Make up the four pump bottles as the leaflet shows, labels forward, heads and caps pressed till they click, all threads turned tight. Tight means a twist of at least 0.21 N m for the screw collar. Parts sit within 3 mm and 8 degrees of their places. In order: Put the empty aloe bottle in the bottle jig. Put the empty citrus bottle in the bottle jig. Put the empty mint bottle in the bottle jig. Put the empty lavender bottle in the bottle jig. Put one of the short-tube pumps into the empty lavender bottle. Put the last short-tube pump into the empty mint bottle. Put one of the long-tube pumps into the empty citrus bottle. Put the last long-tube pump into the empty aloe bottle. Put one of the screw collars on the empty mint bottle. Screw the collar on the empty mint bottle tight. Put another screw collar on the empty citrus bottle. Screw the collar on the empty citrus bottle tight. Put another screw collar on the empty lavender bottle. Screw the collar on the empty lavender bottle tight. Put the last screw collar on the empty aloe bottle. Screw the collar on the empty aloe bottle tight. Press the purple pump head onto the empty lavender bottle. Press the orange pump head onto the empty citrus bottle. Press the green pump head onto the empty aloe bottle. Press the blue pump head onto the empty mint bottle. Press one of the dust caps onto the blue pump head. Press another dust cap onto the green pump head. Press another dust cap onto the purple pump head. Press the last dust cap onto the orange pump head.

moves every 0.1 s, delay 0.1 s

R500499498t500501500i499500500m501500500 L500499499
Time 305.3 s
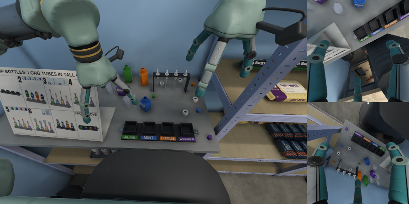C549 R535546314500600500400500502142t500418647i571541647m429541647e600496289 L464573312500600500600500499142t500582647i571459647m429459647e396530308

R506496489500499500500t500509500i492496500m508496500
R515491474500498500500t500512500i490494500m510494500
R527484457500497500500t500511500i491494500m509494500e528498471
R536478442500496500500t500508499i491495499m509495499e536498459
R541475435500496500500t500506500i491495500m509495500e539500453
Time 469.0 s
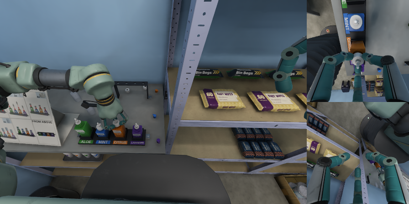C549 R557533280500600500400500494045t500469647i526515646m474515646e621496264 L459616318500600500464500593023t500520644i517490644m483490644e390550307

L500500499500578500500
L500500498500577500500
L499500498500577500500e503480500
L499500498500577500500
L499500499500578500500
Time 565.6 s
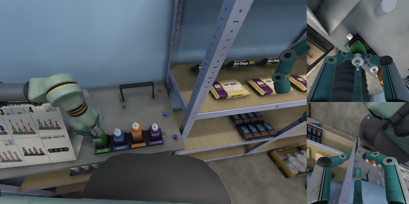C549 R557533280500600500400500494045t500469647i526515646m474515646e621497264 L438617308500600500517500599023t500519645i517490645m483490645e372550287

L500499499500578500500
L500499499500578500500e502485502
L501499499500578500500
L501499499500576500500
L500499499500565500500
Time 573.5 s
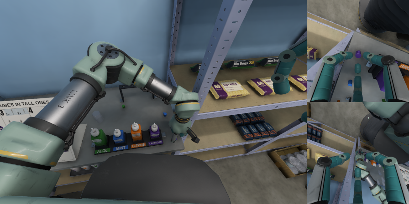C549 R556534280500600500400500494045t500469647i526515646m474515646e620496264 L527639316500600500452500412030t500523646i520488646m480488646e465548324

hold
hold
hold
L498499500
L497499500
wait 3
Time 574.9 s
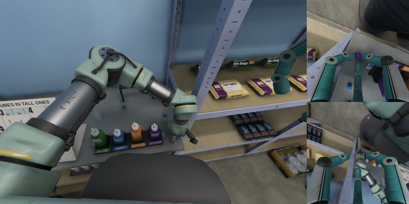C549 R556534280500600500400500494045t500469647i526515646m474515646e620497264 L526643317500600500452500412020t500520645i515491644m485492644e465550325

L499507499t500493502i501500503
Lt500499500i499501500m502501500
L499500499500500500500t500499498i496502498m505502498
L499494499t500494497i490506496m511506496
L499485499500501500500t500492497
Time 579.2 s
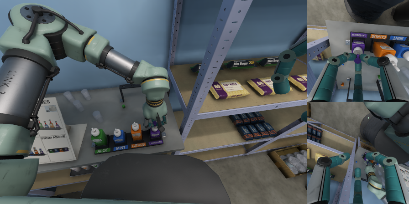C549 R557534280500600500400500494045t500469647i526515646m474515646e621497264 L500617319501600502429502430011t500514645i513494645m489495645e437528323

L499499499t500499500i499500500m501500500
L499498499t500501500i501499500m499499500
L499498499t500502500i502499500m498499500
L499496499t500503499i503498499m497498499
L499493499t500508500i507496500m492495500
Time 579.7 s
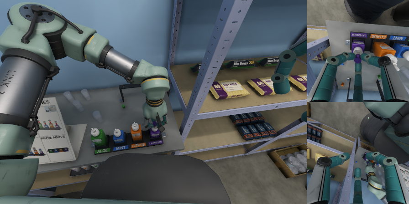C549 R557534280500600500400500494045t500469647i526515646m474515646e620497264 L500617319501600502429502430016t500517646i515493646m486494645e437527323

L499486498t500512501i509494501m490493501
L497479499500497500500t500509501
L489471501500484500500
L479466504500469499500
L467467507499457499500i501499500
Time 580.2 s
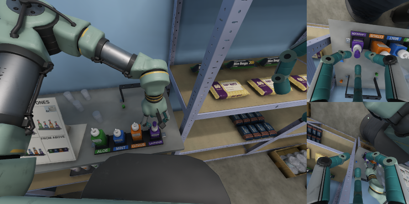C549 R557534280500600500400500494045t500469647i526515646m474515646e620497264 L499610319500600502434502425038t500528646i524487646m477487646e435524321

L458471509499451499500
L451476510499448500500i500499500
L449479511499448500500
L449482511499450500500
L452484510499453500500
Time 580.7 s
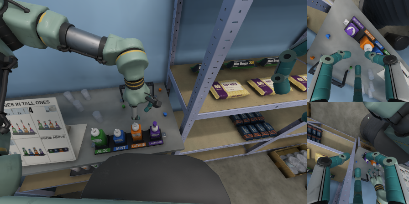C549 R557533280500600500400500494045t500469647i526515646m474515646e621497264 L483600323501600501494501400039t500528646i524486646m476487646e418519315

L459488509499460500500
L467491507500468500500
L479495504500480501500
hold
L496498500500496501500
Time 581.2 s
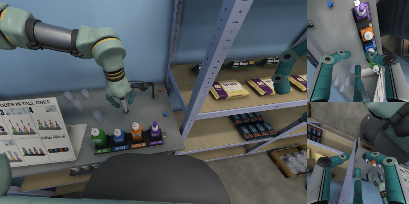C549 R557533280500600500400500494045t500469647i526515646m474515646e621497264 L469596326500600500539500408039t500528646i524486646m476487646e404519309

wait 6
L500499498
hold
hold
hold
B500500499
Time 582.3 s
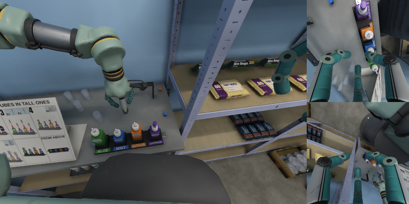C549 R557534280500600500400500494045t500469647i526515646m474515646e621497264 L469596326500600500541500409039t500528646i524486646m476487646e403519308

B500500489
B500500471
B500500454
B500500447
B500500451
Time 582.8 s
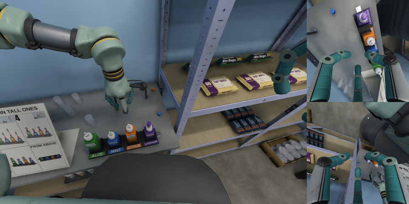C549 R557533280500600500400500494045t500469647i526515646m474515646e620497266 L469596326500600500541500409039t500528646i524486646m476487646e402519306

B500500465
L499499499 B500500484
B500500496
B500500499
B500500496
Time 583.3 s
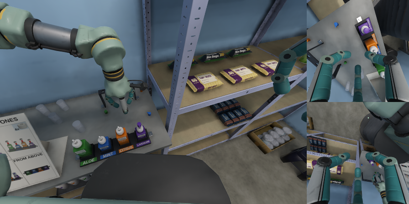C549 R557534280500600500400500494045t500469647i526515646m474515646e620497264 L469596326500600500541500409039t500528646i524486646m476487646e403519308

B500500494
B500500492
B500500491
B500500489
B500500488
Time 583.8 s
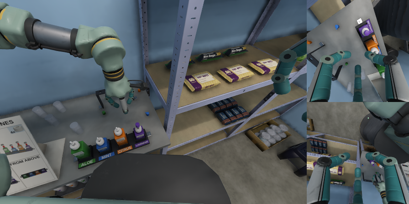C549 R557534280500600500400500494045t500469647i526515646m474515646e620497264 L469596326500600500541500409039t500528646i524486646m476487646e403519308

B500500487
B500500486
B500500484
B500500483
B500500483
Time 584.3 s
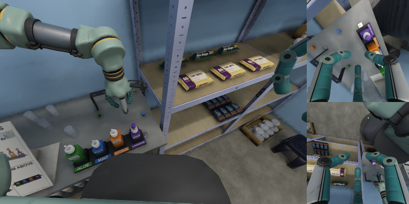C549 R557534280500600500400500494045t500469647i526515646m474515646e621497265 L469596326500600500541500409039t500528646i524486646m476487646e403519308

B500500482
B500500482
B500500482
B500500482
B500500482
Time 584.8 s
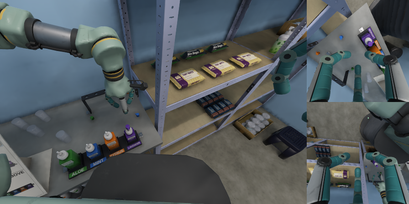C549 R557534280500600500400500494045t500469647i526515646m474515646e620497265 L469596326500600500541500409039t500528646i524486646m476487646e403519308

B500500482
B500500482
B500500483
B500500485
B500500486
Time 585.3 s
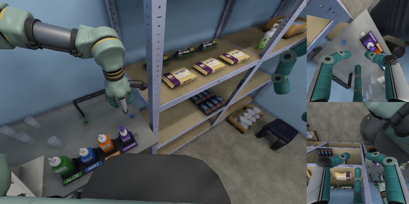C549 R557534280500600500400500494045t500469647i526515646m474515646e620497264 L469596326500600500541500409039t500528646i524486646m476487646e403519308

B500500486
B500500488
B500500489
B500500491
B500500492
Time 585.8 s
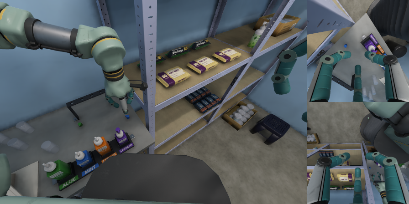C549 R557534280500600500400500494045t500469647i526515646m474515646e621497264 L469596326500600500541500409039t500528646i524486646m476487646e403519308

B500500494
B500500496
hold
B500500499
B500500498
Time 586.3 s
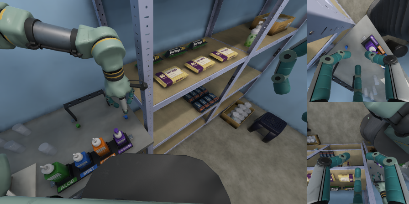C549 R557534280500600500400500494045t500469647i526515646m474515646e621497264 L469596326500600500541500409039t500528646i524486646m476487646e403519308

B500500497
B500500496
B500500494
B500500493
B500500492
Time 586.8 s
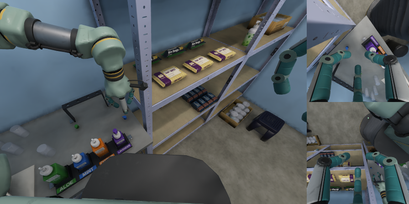C549 R557534280500600500400500494045t500469647i526515646m474515646e621497264 L469596326500600500541500409039t500528646i524486646m476487646e403519308

B500500492
B500500492
B500500492
B500500492
B500500493
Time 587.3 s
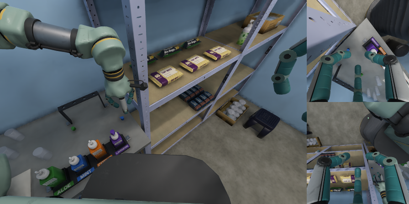C549 R557534280500600500400500494045t500469647i526515646m474515646e621497264 L469596326500600500541500409039t500528646i524486646m476487646e403519308

B500500495
B500500497
hold
hold
Li502501500
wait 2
L500499499500500500500
Li503501501
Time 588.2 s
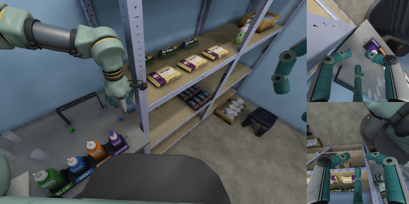C549 R557533280500600500400500494045t500469647i526515646m474515646e621497264 L469596326500600500541500409039t500528646i523486646m476487646e403519308

Li503500501
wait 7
L500499499500500500500
Li502500499
hold
hold
Li502500500
L498499497
L493499491
L485498485
L472498480i500500501
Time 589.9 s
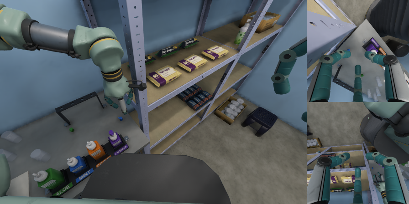C549 R557534280500600500400500494045t500469647i526515646m474515646e621497264 L468596325500600500541500409040t500528646i526486646m476487646e402519308

L462496481501495500500t500496500i496501500m503502500
L458490490502481501500i496501500
L456486501503466501500i495502500
L452488510504455502500t500496499i494503498m505503498
L447494515504450501500t500500501i499500500m500500501
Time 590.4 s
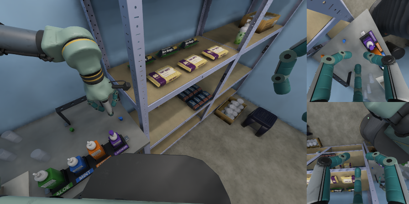C549 R557533280500600500400500494045t500469647i526515646m474515646e621497264 L454594321500600502559502419033t500524646i522488646m479488646e391519299

L444501518505448501500t500496499i496502498m504502499
L444505522506448500500t500501500i501499501m499499501
L446507527506447500500t500501500i501500501
L451509533507447499500e484514487
L458510540507447499500
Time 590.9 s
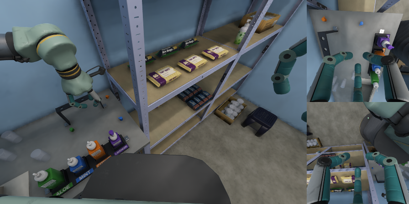C549 R557533280500600500400500494045t500469647i526515646m474515646e621497264 L433595330496600507597506476030t500523646i520488646m480489646e378524288

L466511547508448499500
L476512553508448498500
L484512556509448497500
L492512558509448496500
L498512559510449496500
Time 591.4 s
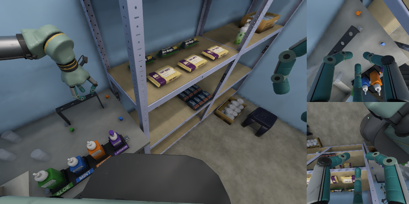C549 R557534280500600500400500494045t500469647i526515646m474515646e621497264 L421600349491599512589502546031t500523646i521488647m480489646e377529290

L503512559510449495500
L506512558511449495500
L507512555511451494500
L507514549510455494500
L504516535509463495500
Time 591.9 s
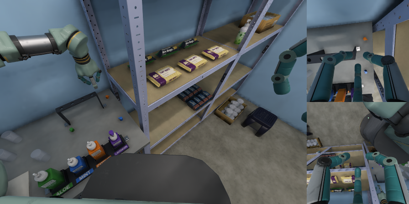C549 R557534280500600500400500494045t500469647i526515646m474515646e621497264 L421605372487598518540489591031t500523646i521488647m480489646e388535302

L502523523507472496500
L501538518505482498500
L501552518
L501559515
L501557510
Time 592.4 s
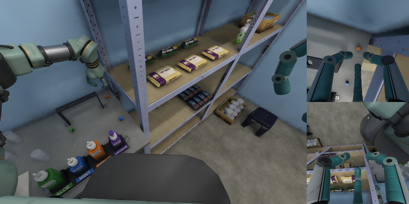C549 R557534280500600501400500494045t500469647i526515646m474515646e621497264 L422618382485597520510481598031t500523646i521488647m480489646e395544310

L501549505
L500538502
L501527501
L500517500
hold
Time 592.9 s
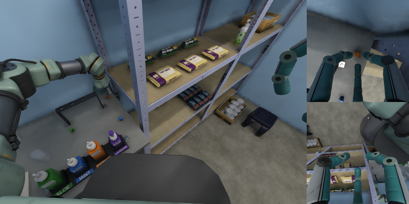C549 R557534280500600500400500494045t500469647i526515646m474515646e621497263 L422635384485597520509481598031t500523646i521488647m480489646e399556313

hold
hold
hold
L499508499500501500500t500499500i498501500m501500500
L498517499t500497499i496502499m503502499
L498521499t500492497i490506495m510506496
